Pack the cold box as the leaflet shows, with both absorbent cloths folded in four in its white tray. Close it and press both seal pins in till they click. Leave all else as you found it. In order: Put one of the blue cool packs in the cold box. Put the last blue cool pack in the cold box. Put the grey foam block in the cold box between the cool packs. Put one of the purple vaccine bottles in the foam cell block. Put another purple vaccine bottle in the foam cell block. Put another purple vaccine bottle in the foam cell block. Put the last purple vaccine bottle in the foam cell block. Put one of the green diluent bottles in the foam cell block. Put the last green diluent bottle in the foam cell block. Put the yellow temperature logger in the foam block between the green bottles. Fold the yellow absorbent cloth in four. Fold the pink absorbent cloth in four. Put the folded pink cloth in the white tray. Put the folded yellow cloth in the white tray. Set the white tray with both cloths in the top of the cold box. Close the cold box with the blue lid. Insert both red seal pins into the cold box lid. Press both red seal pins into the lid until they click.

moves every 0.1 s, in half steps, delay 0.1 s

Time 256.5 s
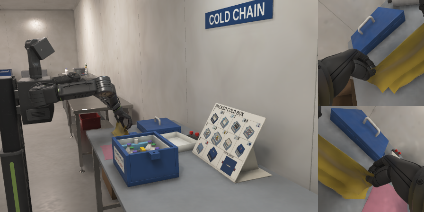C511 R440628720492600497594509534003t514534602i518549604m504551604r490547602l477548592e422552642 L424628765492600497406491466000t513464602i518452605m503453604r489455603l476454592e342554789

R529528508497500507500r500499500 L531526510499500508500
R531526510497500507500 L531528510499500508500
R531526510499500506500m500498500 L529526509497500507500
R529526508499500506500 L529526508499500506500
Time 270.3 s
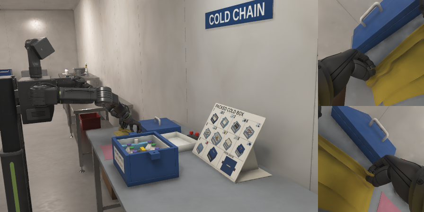C511 R454640727500600500587500550002t514535603i518549605m503550605r490546602l477547592e421565646 L430640768500600500413500450000t513464602i518452605m503453604r489455603l476454592e349560785

Rt499475502i500520501m500519501r500522500l500522500 Lt500527503i500478501m500479501r500477500l499480501
Rt499476501i500519500m500516500r501517499l500516500 L500500498t500525501i500480500m500482500r500482499l501480499
Rl501511499 Lt500516500
Rr500506499l501506499 Lr500493499l502493498
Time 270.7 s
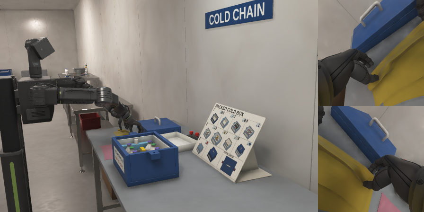C511 R455641727500600500587500550039t513515605i518566606m503567605r490565603l476566593e421565647 L430641768500600500413500450039t513485605i518434606m503434606r489435603l475434593e349561785

Ri500501500l501504499 Ll501497499
R498498498 Lr500497500
R498492498t500497500i500503500m500504500r500504500l500504499 L498492498t500503500i500497500m500497500r500497500l500497500
R498482498t500495500i500505500m500505500r500505500l500505499 L498482498t500505500i500495500m500495500r500495500
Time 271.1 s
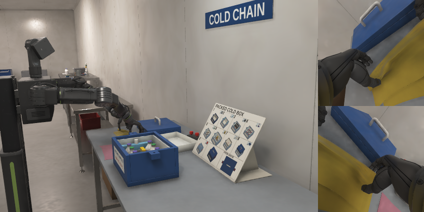C511 R455641727500600500587500550049t512508604i518571605m503570605r490571602l477572592e421565647 L430641768500600500413500450050t513492605i517430605m503430605r489429602l477427592e349561785

R497466495 L496466497m500495500
R493450495r500503500e506468491 L493448495l500498499e491470504
R487434492t500496500i500503500m500503500r500503500l500502499e508454489 L487434492t500504500i500496500m500496500r500496500l500496498
R478422486t500492500i500507500m500508500r500508500l500506497 L480424486t500507500i500493500m500493500r500493500l500492497
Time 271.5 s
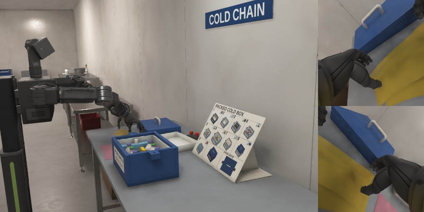C511 R454637727500600501587500550058t512504604i518575605m503575605r490575602l476577591e421563645 L430636768500600500413500450059t513497605i518425605m503425605r489424602l477425592e348558786

R471416480 L473416481r500493500l500495498
R466414477r500505500 L465412479i500496500
R465420479 L465420479m500498500l500499499
R471432482 L469434482l500499500e474466507
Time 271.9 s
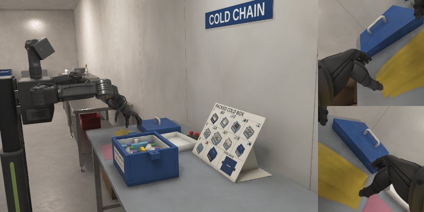C511 R451624724501600501587499550073t512496604i518582605m503582605r490583602l477580590e423553641 L426623766500600500413500450073t512503605i518418605m503418605r489417602l477419589e343552788

R480454486 L478454486e485474503
R489474492 L490474490500500500500l500501501e496484499
Ll500499500e500496500
Ll500499500
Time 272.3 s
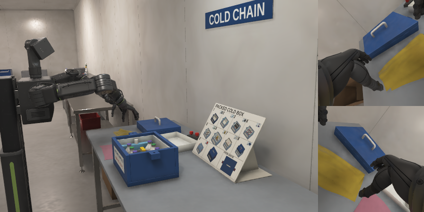C511 R447615722500600501587499550074t512496604i518582605m503583605r490583602l477580590e423548637 L422615764500600500413500450074t512504605i518418605m503417605r489417602l477418589e339547789

hold
hold
R495510495t500505500i500497500m500496500r500497500l500497501 L497510495t500497500i500504500m500503500r500503500l500502501
R493524495t500510500i500491500m500491500r500491500l500491502 L497524493t500492500i500509500m500508500r500508500l500506503
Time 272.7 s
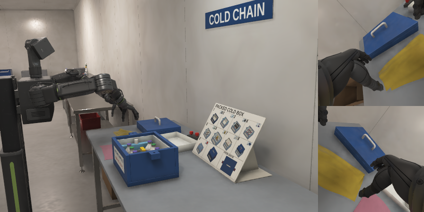C511 R447614722500600500587500550074t512496604i518582605m503583605r490583602l477580590e423547637 L422614764500600500413500450073t512504605i518418605m503417605r489417602l477417588e339548789

R491544494t500514500i500488500m500487500r500488500l500487502 L496544491500498500500t500488500i500513500m500512500r500512500l500508503
R491558496500498500500t500513500i500488500m500487500r500488500l499489500e500528512 L496558491t500489500i500513500m500512500r500512500l500510502
R489570496t500512500i500488500m500488500r500488500 L494570489t500489500i500512500m500512500r500512500l500511501
R487574495t501505500i500498500m500499500r500494500l500501499 L492574486502498500500t500491500i500505500m500505500r500505500l500506500
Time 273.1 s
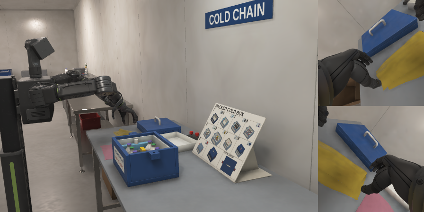C511 R446620722500600500587500550049t512508604i518571605m503571605r490572602l477566593e424550638 L422620763500600500414500450051t513493605i518430605m503428605r489428602l477425592e341550789

R485574495500498500500t501500500i500499500m500499500r500499500l500501500 L492574486t500497500i500504500m500505500r500505500l500505500e529534489
R485572493t500499500i500499500m500500501r500497500 L492572486500498500500t500497500m500503500r500503500l500503500
R489562494500498500500t500504500i500495500m500497500r500497500l500499500 L494560489t500500499i500501500m500501500
R491548494500498500500t500502500i500498500m500499500r500498500l500499500 L496546491500498500500t500493499i500504500m500502500
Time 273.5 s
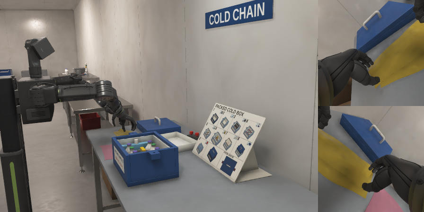C511 R444633722500600500586500551041t513513604i518566605m503567605r490566602l477566592e423557640 L421633761500600500414500449037t513486605i517437605m503436605r489435602l477434592e344556788

R493528497t500502500i500499500m500499500r500499500 L497528495t500499500i500501500m500501500
Rt500507499i500496499m500497499 Lt500494500i500503500m500503500
R498502498t500501500i500499500m500499500 Lt500502500i500498500m500501500
Rt500506500i500496500m500498500 Lt500501500
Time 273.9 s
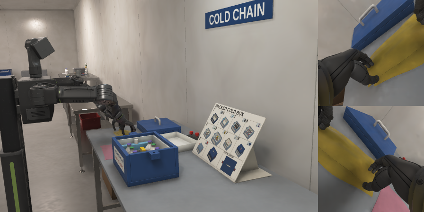C511 R442639721500600500586500552035t513516604i518563605m503564605r490563602l477565592e423561640 L421639760500600500414500448032t513483604i517439605m503438605r489437602l477435592e346560787

Rt500497501i500501501 Lm500499500
Ri500501500
R498502498502500498500 L498502498500500498500
R498508498 L499508496501500496500
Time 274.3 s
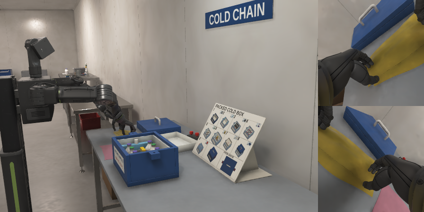C511 R443639721500600500586500552032t513517605i518562606m503563605r490563602l477565592e423561641 L421639760500600500414500448033t513483604i518437605m503438605r489437602l477435592e346560787

R498514498503500496500e499524494 L499514496503500494500
R498518498503500494500e499532494 L498518498503500494500
R499520496503500494500e499534496 L498518498503500494500
R498520498503500494500 L496518497503500494500
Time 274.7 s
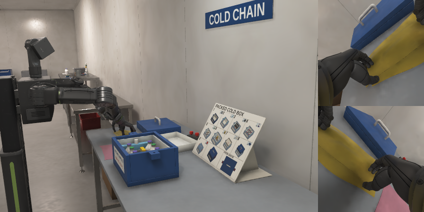C511 R443642721502600501585498552034t513516605i518562605m503563605r490563602l477565592e423564640 L421642760502600501415503448033t513483604i518437605m503437605r489437602l477435592e346561787

R498516498503500494500 L496514497
L496510497
L498504498
hold
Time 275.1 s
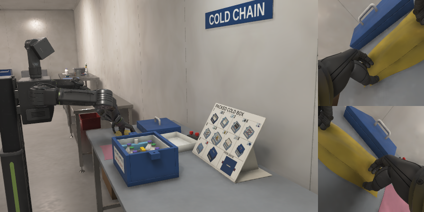C511 R443644721505600503585495552033t513516605i518562605m503563605r490563602l477565592e423568639 L421644760505600503415505448033t513483604i518437605m503437605r489437602l477435592e346564787

R498504498 Lt500501500
hold
Rt500503500i500497500m500498500r500497500l500497500 Lt500498500i500502500m500503500r500503500l500503500
Ri500498500m500499500r500494500l500494500 Li500501500m500501500r500506500l500506500
Rt501509498i500496499m500498499l500494500 Lt501492499i500504500m500502500
Rt501515496i500493498m500496499r500495500l500495500 Lt501487498i500507499m500503500l500504500
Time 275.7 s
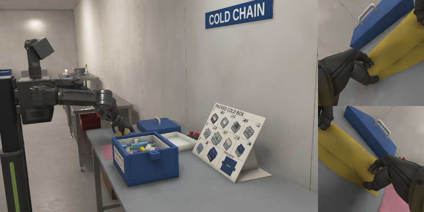C511 R442644721505600503585495552029t512519604i518560605m503561605r490558602l477560592e423568639 L421644760505600503415505448030t513481604i517438605m503438605r489441602l476440592e346564787

Rt501515496 Lt501486497i500508499r500502500
Rt500496501i500501501m500500501r500502500l500502500 Lt501489497i500507498m500504499r500503500l500503500
Rt500495502i500502501m500501501r500499500l500499500 Lt501492498i500506499m500504500r500504500l501504500
Rt500499501i500499500m500499500r500497500l500497500 Lt500498500i500503500
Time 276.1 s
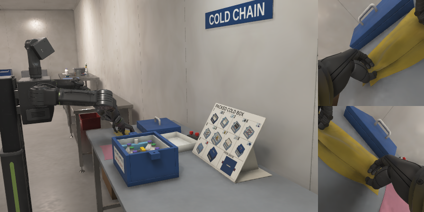C511 R442645721505600503585495552017t513528602i518556604m503559605r490557602l477559592e423568639 L421644760505600503415505448013t514469602i518444604m503442604r489444602l476442592e346564787

Rt500504500 Lt499503502i500501501m500501501
Rt501508498i500495499m500497499 Lt500499500i500503499m500502500r500502500l500502500
Rt501509498i500495500m500497500 Lt500495499i500505499m500503500r500502500l500502500
Rm500497500r500499500l500499500 Lt501493498i500505499m500504500r500503500l500503500
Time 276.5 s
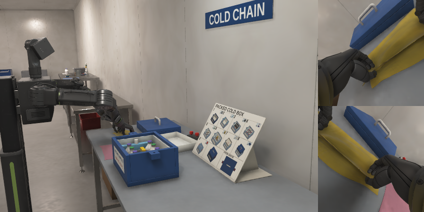C511 R442645721505600503585495552011t514531602i518553604m503557604r490554602l477555592e423568639 L421644760505600503415505448010t513469602i517447604m503445604r489447602l477445592e346564787

Rt500505499i500496500m500497500r500498500l500498500 Lt500494498
Rt500505499i500496499m500496499r500497500l500497500 Lt500498499r500502500l500502500
Rt499501500i500498500m500497500r500497500l500497500 Lt499502501i500501500r500502500l500502500
Rt499498501i500499500r500497500l500497500 Lt499505502i500500501
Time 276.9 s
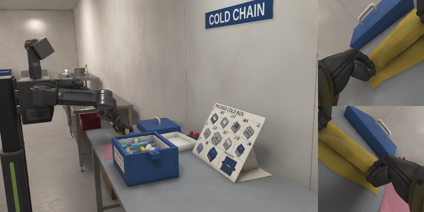C511 R442645721505600503585494552003t514536601i518550604m503554604r490551602l476553592e423568639 L421644760505600503415505448002t514464601i517450604m503448604r489450602l477448592e346564787

Rt499496501i499500500 Lt499505502i500499501m500499501
Rt499496501r500498500l501498500 Lt499505502r500501500l500501500
Rt500502500i500498500m500499500 Lt500498500i500502500m500501501r500501500l500501500
Rt500506498i500497499m500498499 Lt501494498i500503499m500502500
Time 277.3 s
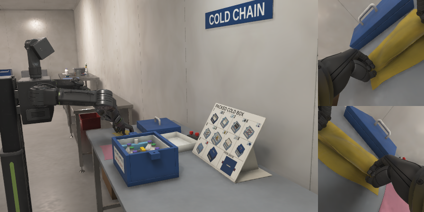C511 R442644721505600503585494552006t513532603i517550604m503552604r490548602l477550592e423568639 L421644760505600502415505448007t513469603i517450605m503448604r489452602l477450592e346564787

Rm500498500 Lt501492498i500504499r500501500l500501500
Rt500505498i500497499r500499500l500499500 Lm500502500r500502500l500502500
hold
Li500504499m500502500
Lt500495498m500502500r500501500l500501500
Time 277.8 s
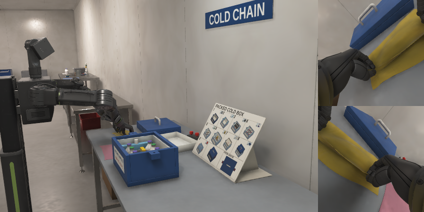C511 R442644721505600503585494552002t514536602i517550604m503551604r490547602l477549592e423568639 L421644760505600503415505448001t513465602i518451605m504450604r489454602l477452592e346564787

Ri500496499 Li500505499
Rm500499500 Lm500502500r500501500
Ll500501500
R500496498t500503500 L498500500
R500492498r500499500l500499500 L498494500t500495498r500501500e507490497
R502482498i500496499 L500486500e504486499
R502472500t500504499m500499500 L502474500
